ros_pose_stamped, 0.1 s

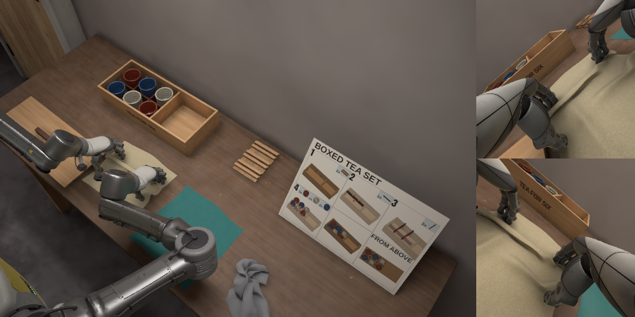R 577 57 16, 1 0 -100, 99 15 1, 67, tips 12 13 135, 25 95 136, 6 97 136, -11 98 132. L 564 238 16, 1 0 -100, -100 8 -1, 70, tips 12 -11 134, 25 -96 135, 7 -98 135, -11 -97 132. Base. Camera 220 -686 1300, 42 38 -83, 65 -76 -2
right_pose: {position: {x: 0.5771, y: 0.0569, z: 0.0164}, orientation: {x: 0.650, y: 0.760, z: 0.004, w: 0.001}}
right_gripper: {position: 0.0667}
right_thumb: {thumb_x: 0.0124, thumb_y: 0.0134, thumb_z: 0.1347}
right_index: {index_x: 0.0245, index_y: 0.0952, index_z: 0.1364}
right_middle: {middle_x: 0.0062, middle_y: 0.0975, middle_z: 0.1355}
right_ring: {ring_x: -0.0113, ring_y: 0.0977, ring_z: 0.1317}
left_pose: {position: {x: 0.5642, y: 0.2376, z: 0.0157}, orientation: {x: -0.677, y: 0.736, z: -0.003, w: 0.004}}
left_gripper: {position: 0.0696}
left_thumb: {thumb_x: 0.0122, thumb_y: -0.0114, thumb_z: 0.1340}
left_index: {index_x: 0.0249, index_y: -0.0965, index_z: 0.1355}
left_middle: {middle_x: 0.0065, middle_y: -0.0979, middle_z: 0.1351}
left_ring: {ring_x: -0.0114, ring_y: -0.0975, ring_z: 0.1315}
base: {forward: 0.0000, left: 0.0000, turn_left: 0.000}

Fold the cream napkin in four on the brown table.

right_pose: {position: {x: 0.5765, y: 0.0565, z: 0.0133}, orientation: {x: 0.651, y: 0.759, z: 0.006, w: 0.004}}
right_gripper: {position: 0.0826}
right_thumb: {thumb_x: 0.0104, thumb_y: 0.0000, thumb_z: 0.1336}
right_index: {index_x: 0.0250, index_y: 0.0996, index_z: 0.1353}
right_middle: {middle_x: 0.0062, middle_y: 0.0989, middle_z: 0.1355}
right_ring: {ring_x: -0.0113, ring_y: 0.0996, ring_z: 0.1316}
left_pose: {position: {x: 0.5637, y: 0.2383, z: 0.0124}, orientation: {x: -0.677, y: 0.736, z: -0.004, w: 0.005}}
left_gripper: {position: 0.0831}
left_thumb: {thumb_x: 0.0101, thumb_y: -0.0001, thumb_z: 0.1335}
left_index: {index_x: 0.0249, index_y: -0.0987, index_z: 0.1356}
left_middle: {middle_x: 0.0065, middle_y: -0.0997, middle_z: 0.1352}
left_ring: {ring_x: -0.0114, ring_y: -0.1009, ring_z: 0.1315}
base: {forward: -0.0001, left: -0.0002, turn_left: 0.000}
